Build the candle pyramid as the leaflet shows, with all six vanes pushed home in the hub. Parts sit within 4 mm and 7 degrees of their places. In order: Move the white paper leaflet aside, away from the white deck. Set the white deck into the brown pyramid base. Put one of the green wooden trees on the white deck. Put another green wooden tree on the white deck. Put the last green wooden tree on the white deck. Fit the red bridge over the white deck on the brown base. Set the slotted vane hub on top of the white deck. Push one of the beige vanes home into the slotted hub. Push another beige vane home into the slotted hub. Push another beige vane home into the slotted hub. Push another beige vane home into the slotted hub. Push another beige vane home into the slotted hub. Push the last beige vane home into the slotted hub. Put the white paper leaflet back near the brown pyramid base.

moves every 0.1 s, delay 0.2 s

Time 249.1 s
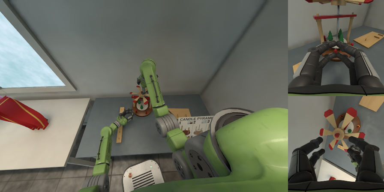C551 R496627377487593536536538415066t519459646i518541646m482540646r482459646e526612296 L471683356559520578580500440000t518506646i518493646m482494646r482507646e446642236

R500500500500500500500
hold
hold
hold
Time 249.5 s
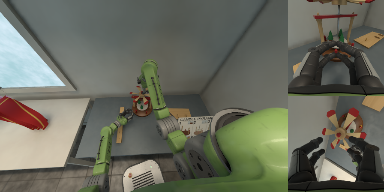C551 R497626376486591538535541416066t519459646i518541646m482540646r482459646e528613293 L471683355559520578580500440000t518506646i518493646m482494646r482507646e446642235

hold
R505499501500510504500 L498500489t500501499i500501499m500501499r500500499
R511498503500521509500 L496500478t500513501i500488501m500489501r500511501
R515497503501528512500 L495500467t500526501i500474501m500476501r500524501
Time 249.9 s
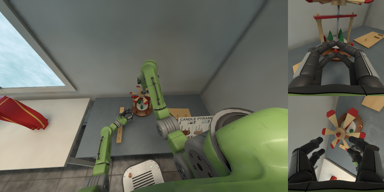C551 R497626376486591538534541415066t519459646i518541646m482540646r482459646e527614294 L471683355559520578580500440000t518506646i518493646m482494646r482507646e446642236

R517496503501531513500 L495499464t500528501i500471501m500472501r500526501
R517496503501532514500 L495499468t500519500i500479500
R517497504502532515500 L496498478t500507499i500490499m500489499
R517497505502531516500 L498499490
